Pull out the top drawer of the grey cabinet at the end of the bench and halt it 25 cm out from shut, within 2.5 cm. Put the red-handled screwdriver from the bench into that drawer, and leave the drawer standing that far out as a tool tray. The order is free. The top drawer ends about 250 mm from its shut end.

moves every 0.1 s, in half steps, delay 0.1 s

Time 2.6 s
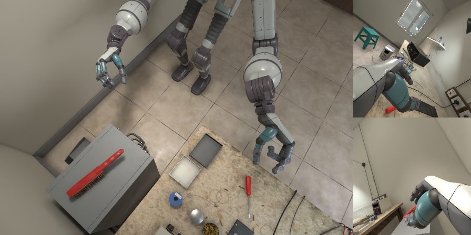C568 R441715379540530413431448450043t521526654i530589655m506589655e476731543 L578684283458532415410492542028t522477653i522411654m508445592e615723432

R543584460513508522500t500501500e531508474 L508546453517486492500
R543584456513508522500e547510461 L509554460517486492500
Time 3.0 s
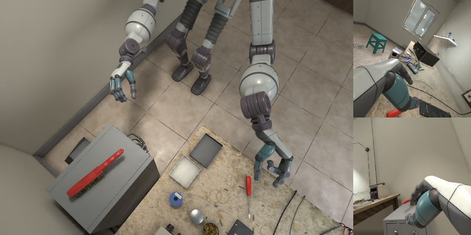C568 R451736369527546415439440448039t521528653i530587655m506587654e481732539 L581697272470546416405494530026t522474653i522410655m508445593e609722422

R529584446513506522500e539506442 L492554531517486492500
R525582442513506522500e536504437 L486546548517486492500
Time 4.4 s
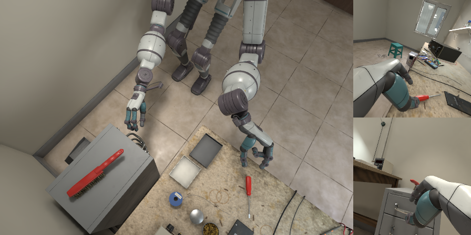C568 R458767346504563422453433443038t522529653i530587655m506587654e489733513 L577713288491566425401500512026t522474653i522410655m508445593e599726427

R501530462i500499500 L499534460
R500530458500502500500t500504500i500495500m500496500 L500538458
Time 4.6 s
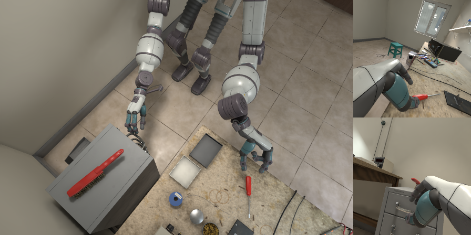C568 R458770342504563422453433443038t522529653i530587655m506587654e483732511 L577717284491566425401500512026t522474653i522410655m508445593e598726425

R500532458t500505500i500494500m500495500 L500540458e497494478
R501528464t500505500i500494500m500495500 L499544464e500494482
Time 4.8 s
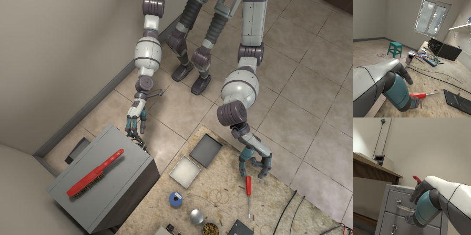C568 R458773337504563422452433443034t522530653i530585655m506586655e477731506 L577721279491566425401500512026t522474653i522410655m508445593e597726423

R498522472t500505500i500494500m500495500 L500546470i500501500
R500514484502500500500t500504500i500494500m500496501 L499538478t500496500i501504500
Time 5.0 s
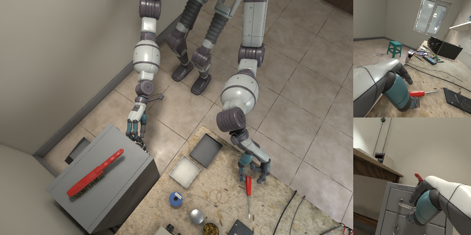C568 R459776334504563422452433444026t522533653i530581655m506579654e472729501 L577726276491566425401500512026t522474653i522410655m508445593e597725421

R496508488t500504500i500494500m500498501 L500526486t500493500i501507500
Rt500505500i500494500m499498502 L499518492t500490500i501510500
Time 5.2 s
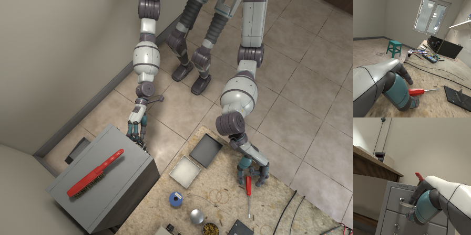C568 R459776333503562422452432444021t522535653i530578655m506575653e471729499 L577729274491566425401500512025t522474653i522411655m508445593e596725420

R495504495t500505500i500494500m499498501 Lt500489500i501511500
R496504497t500505500i500493500m499498502 L500506500t499500500i500501500
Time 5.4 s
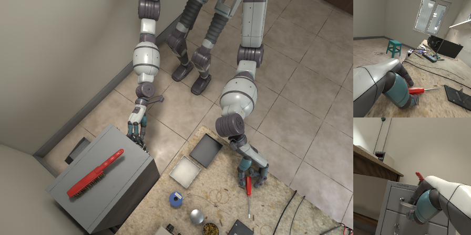C568 R459777332503563422452432444016t522538653i530575655m506572653e471729498 L577731273490565425401500512017t522468653i523416655m508445593e595725420

R496504497t499505500i500493500m500497501 Lt499490497i501510497m500500498
Rt499505500i500493500m500497501 Lt501476492i504523492m500501496
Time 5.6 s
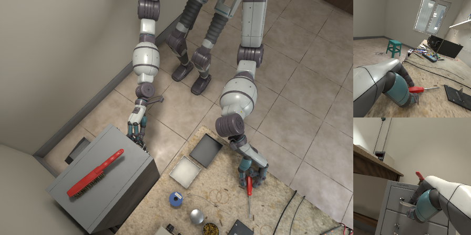C568 R458777332503563422452433443008t522541654i530570655m506569654e470728498 L577731273490565425401500513011t523465653i523420655m508445593e595725420

R498504498t500506500i500499499m500496500 L500506500t502464486i506535485
Rt500506500 L500506500t502465486i506532486m500500496
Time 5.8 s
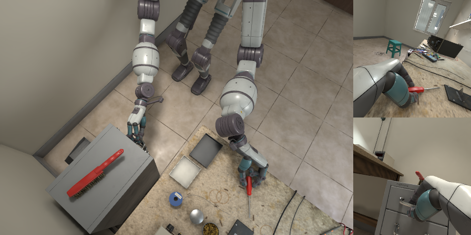C568 R458777332504563422452433443004t521544654i530568656m506567654e470728497 L577731273490565425401500513006t524461652i524425653m508445591e595725420

Rt500506500 Lm500500496
R504500503t500506498i500492498m500499499 Lm500500496
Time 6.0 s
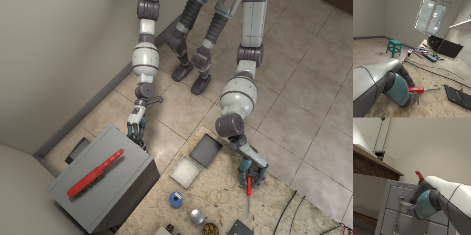C568 R458778332504563422452433443000t522547654i530568655m506565654e470728497 L577731273490565425401500513004t524460652i525426653m508446589e595725420

R509500507t502514494i499486496m500496498 Lm500500496
R516500516t502515494i499483495 L500502500t502468487i506531486m500500496
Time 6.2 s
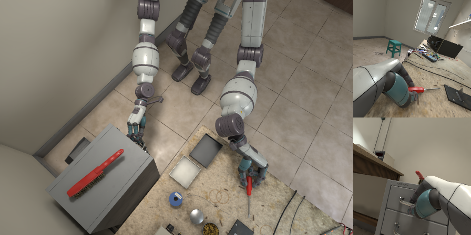C568 R458778332504563423452433443000t521550653i530569655m506564654e470728497 L577731273490565425401500513003t524460652i524425654m508446586e595725420

R526500527t502517493i499480493m501495498 L500500500t502470488i505529487m500500496
R538498541t503518493i500475490m501495498 L502496500t502472489i505528488m500500496
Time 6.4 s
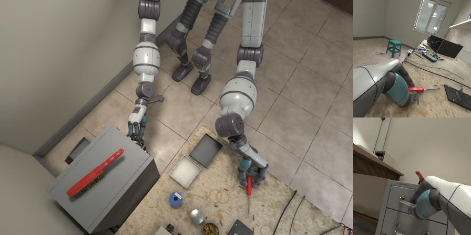C568 R459778333504563423452433443000t521552652i529570656m506562653e471729498 L577731273490565425401500513003t523459652i524425654m508446584e595725420

R552498556t503522490i500471488m501494497 L502492502t502473490i504527489m500500497
R568498570t503525488i496468486m500493496e544516575 L503486504t503474491m500499497
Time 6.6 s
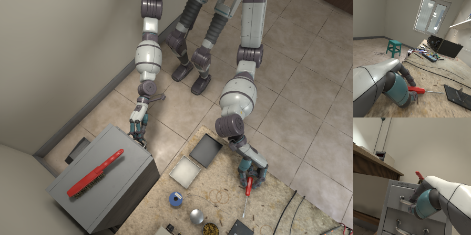C568 R461778337503564423451434443000t522553652i536571657m506561653e474730502 L577731272490566425401500513002t521459652i531426654m508446581e595725420

R570496571t504531484m500494496e540512575 L502480502t506481494i496519492
R566494570t506532484i499475489m500493496e542508575 L500462498500502500500t508489497i494513495m500499497
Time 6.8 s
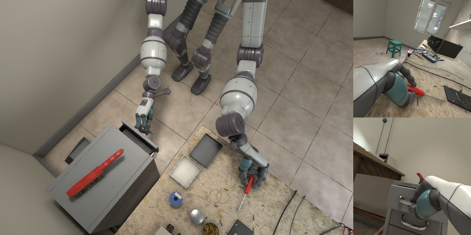C568 R469778345503564423452434443000t520553651i530566655m506560652e480732510 L577729273490566425401500513001t518458651i532427654m508445579e595725420

R568494572e547506576 L500442500502504500500t509494499i494508497m500499498e514492482
R570492573e545502577 L497422506502508498500t508491498i498508497e517490479
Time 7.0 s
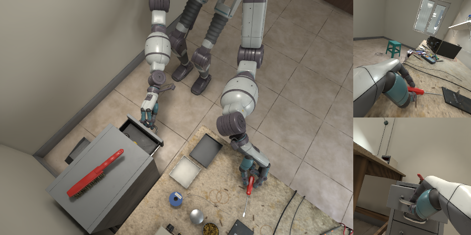C568 R473779351503564423451434443000t521554651i531566655m506560652e484733518 L577726272490566425401500513003t519459652i527426654m508445578e595725419

R571494575t506530485i499474488e542500575 L485416512502512498500i501507498m500500501e515488480
R570494573e538496574 L461432523504516497500t502491498i501506498e509494489
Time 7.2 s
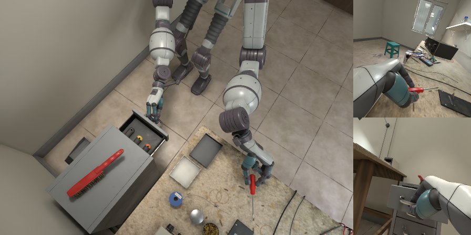C568 R481779360503563423452433443000t520554651i528566655m505560652e489733525 L576716273488566426401501517006t525461653i524425654m509444577e597724417

R568494572e536494572 L439458539504516497500t501491498i501508498e498502502
R565492564t505532484e531492562 L424484549504516499500t500489497i501511497e490508515
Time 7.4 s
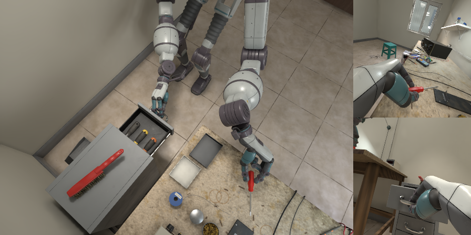C568 R487779368503563423451433443000t520554651i531566655m505560652e492733533 L571710276484568428403501523005t526460653i524424654m509444578e598723415

R558492553e525492551 L420496551504516499500t501485495i502514495e487510520
R543492537t505531485e519492536 L422500549504516497500t501483494i503517494e485510520
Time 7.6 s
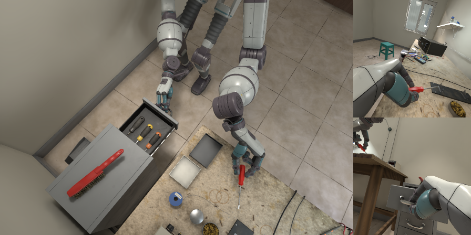C568 R492779374503563423451433443000t520554651i531566655m505560651e495732540 L564708281481568429404501527005t525460653i524424654m509444578e597724417

R531492522e515494522 L424502547504516497500t501481494i503519493e485510520
R521492509e512498511 L437502539502514500500t502478493i504522492e488508516
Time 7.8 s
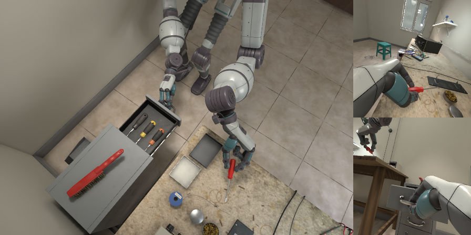C568 R496779379503563423451433444000t520554651i531566655m505560652e497731545 L554708287477570432406502533004t525460652i524425654m509444578e596725419

Re511500505 L457502528502508500500t501481494i503519493e493506509
L478502515502504500500t501484495i502516494
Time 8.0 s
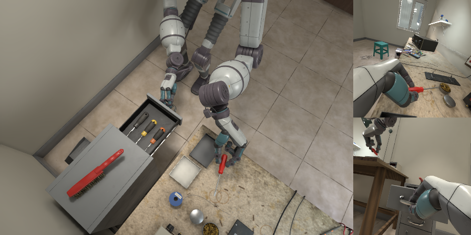C568 R497779380503563422451433444000t520554651i531566655m505560652e497731546 L548709290475570433407502537004t525459652i524425654m509444578e594726421

Lt500491497i501510497
Rt504531485i497476489 L500500500500502502500t500492497i501509497
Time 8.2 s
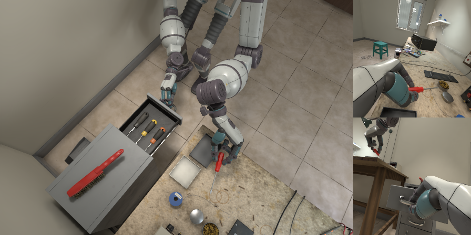C568 R497779380503563422451433444000t520554651i531566655m505560651e497731546 L545709292474571434408502538004t525459653i524425654m509444578e593726421

Lt500492498
Lt501489497i502511497
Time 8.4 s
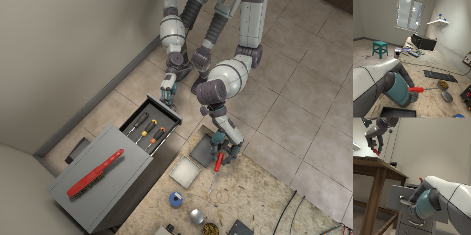C568 R497779380503563422451433444000t520554651i532566655m505560651e497731546 L545709292474571434408502539005t524460652i524425654m509444578e593726421

Rt504532484e496500499
Re473500498 Lt501488497
